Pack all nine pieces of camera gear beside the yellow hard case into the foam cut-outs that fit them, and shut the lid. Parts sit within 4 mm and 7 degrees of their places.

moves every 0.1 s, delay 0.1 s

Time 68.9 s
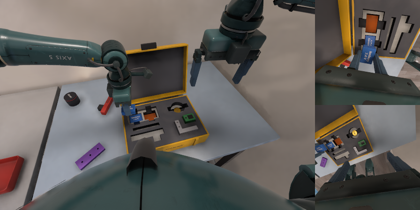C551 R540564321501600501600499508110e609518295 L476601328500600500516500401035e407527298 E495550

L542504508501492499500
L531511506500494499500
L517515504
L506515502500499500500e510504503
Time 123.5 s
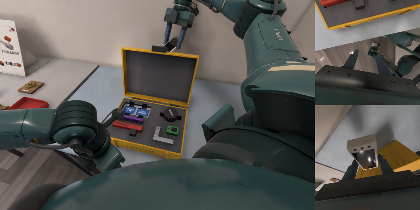C549 R517571397479595475574498433058e562528345 L468603283502600502577500437052e400529253 E460549

R477465493502518497500
R476471487501519498500
R475477482501518499500
R476482476500518500500
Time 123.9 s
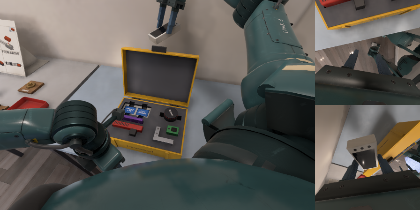C549 R506553395478597486551499414058e559522344 L468603283502600502577500437052e400529253 E460549

R475487472500519501500
R475492469500519502500
R475496467499519503500e512499496
R475502464499518503500e513499495
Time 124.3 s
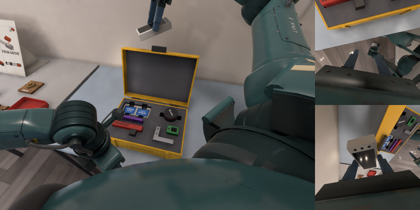C549 R496548385475596493529500404058e564520343 L468603283502600502577500437052e400529253 E460549

R475508461499518504500e512501496
R477516459499518505500
R479523460500517505500
R482531462500514506500
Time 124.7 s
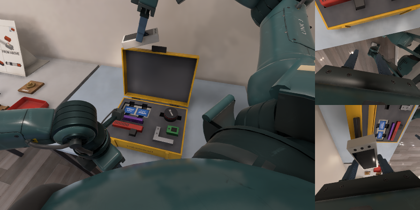C549 R486550370468595500502501400058e569521341 L468603283503600502577500437052e400529253 E460549

R485536465500512506500
R490541470500510506500
R493545475501508506500
R495549480501505505500e506514499
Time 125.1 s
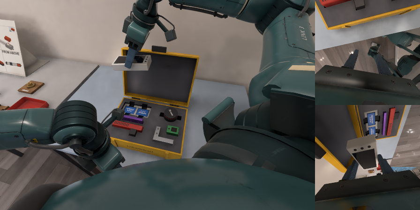C549 R478566352460591508481501402058e573526340 L468603283503600502577500437052e400529253 E460549

R497551484501503504500e504514500
R499552488501502504500e502515500
R500551491e502514501
R501546494500500502500e499513501
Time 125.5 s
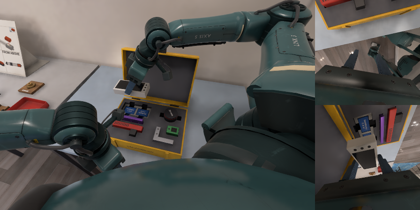C549 R476585345455589512476501403058e576533340 L468604283502600503577500437052e400529253 E460549

R501537497
R501527498500500501500
R501518499
R501511500
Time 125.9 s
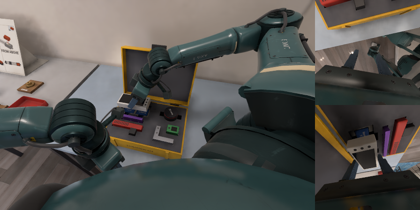C549 R476603343452587512476500403058e575536341 L468602283502600502577500437052e400528253 E460549

R501507500
hold
R500501500
hold
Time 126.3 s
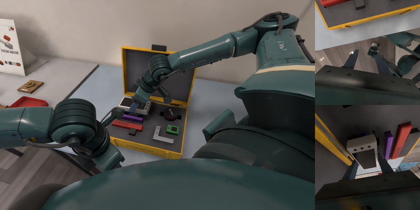C549 R477607342452587512476500403058e574537341 L468602283502600502577500437052e400528253 E460549

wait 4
R501500499501500501500
R501500498501499502500
R501501498
R500501499500500501500
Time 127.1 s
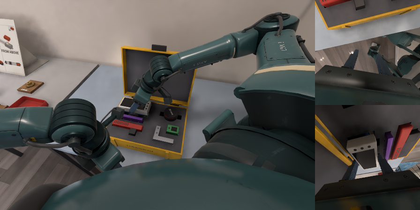C549 R477607342451586512476500403058e575538341 L468602283502600502577500437052e400528253 E460549

R500501500
R500501500
R501503500
R500504500
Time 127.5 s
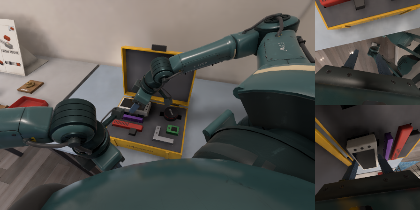C549 R477607342450586512476500403058e575538341 L468602283502600502577500437052e400528253 E460549

R500503500
hold
hold
hold
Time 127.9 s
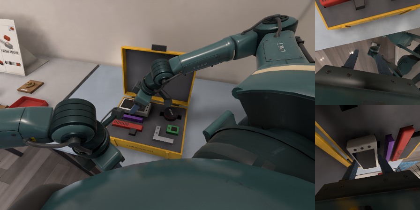C549 R477609342450586512476500403058e575538341 L468602283502600502577500437052e400528253 E460549

R500502500
R500505500
R500505500
R500503500
hold
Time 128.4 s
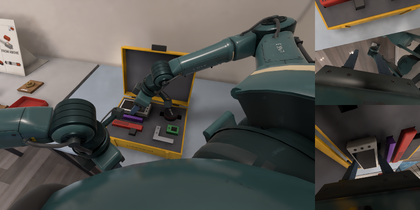C549 R477610342450586512476500403058e575539341 L468602283502600502577500437052e400528253 E460549

hold
hold
R500500499500500500510
R500500499500500500508
hold
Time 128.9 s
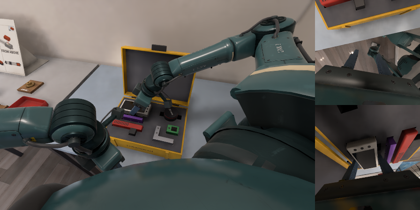C549 R477611342450586512476500403059e575539341 L468602283502600502577500437052e400528253 E460549

hold
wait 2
R500496500 L498494499
R500492500 L495489498
R500488500 L486488494
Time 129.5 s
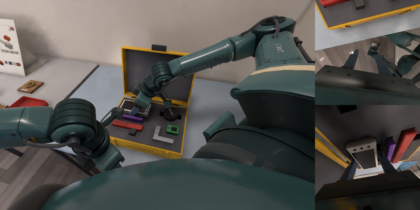C549 R477610342450586512476500403066e575539341 L468601282502600502577500437052e400528252 E460549

R501484501500499500514 L474492489
R503474502500493499500 L463496484
R505464503500487499500 L457500481
R507457505500484499500 L455502480
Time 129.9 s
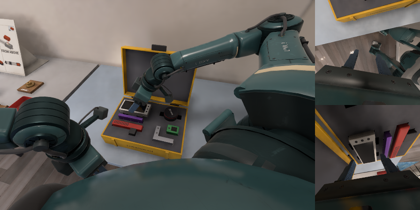C549 R477603342450586510480500402078e577537340 L458598278503600503577500437052e392525243 E460549

R508455506499482498500 L455503480
R509456508499481496500 L455504480
R509458509500481496500e499487499 L456505481e483502450
R510462509501482496500 L462506484e489502458
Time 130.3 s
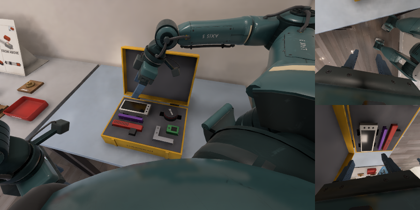C549 R481584345452588498505500400080e581533337 L439599270503600503577500437052e381527221 E460549

R510466509501482496500 L471506488e493503468
R510471510501482496500 L480506491
R511475512501482495500 L487505495
R511479512502482494500 L494503497
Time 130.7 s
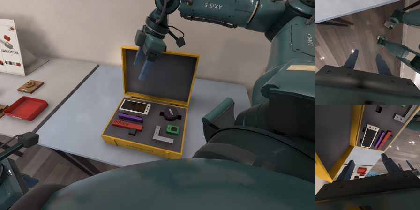C549 R485571349458590488528500404080e579528338 L426601265503600503577500437052e377528207 E460549

R511481513502482495500 L498501499
R511485514503482495500
R511487514504482495500
R511488515504483495500
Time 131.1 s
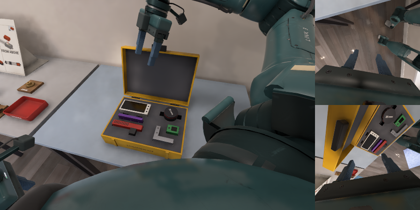C549 R489562354469593481552500415080e574525340 L424602263502600503577500437052e377529205 E460549

R512488516504483495500
R513489516505483495500
R513490516505483495500
R512491517504482496500
